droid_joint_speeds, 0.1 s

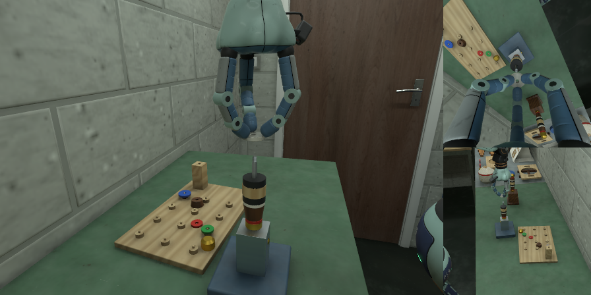R joints -49 11 101 -6 64 -80, 298 334 1111, 0 -1 -100, -67 74 0, 16, tips 0 -14 146, 16 7 146, -14 9 146. Torso joints 285. Base. Camera 133 633 1190, 56 -77 -30, -82 -58 -2

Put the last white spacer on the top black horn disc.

[0.04, 0.04, 0.13, -0.01, -0.18, -0.01, 0.99, 0.000, 0.000, 0.000, 0.000, 0.000, 0.000, 0.000, 0.000, 0.000, 0.000, 0.000, 0.000, 0.00]
